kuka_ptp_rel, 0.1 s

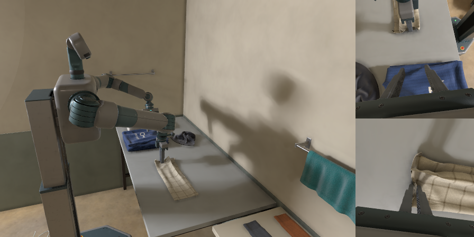R joints 72 -12 -116 64 -97 61 -98, 532 177 14, 0 2 -100, 1 -100 -2, 12. L joints 73 71 -94 98 103 -61 -69, 528 415 160, 0 -38 -93, -100 -1 0, 59. Torso joints 839. Base. Camera 100 -1212 900, 34 87 -36, 93 -36 2

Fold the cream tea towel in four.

R: PTP_REL {A1 0.07, A2 0.17, A3 -0.06, A4 0.26, A5 -0.08, A6 -0.02, A7 0.08}
R: GRIP(5.5)
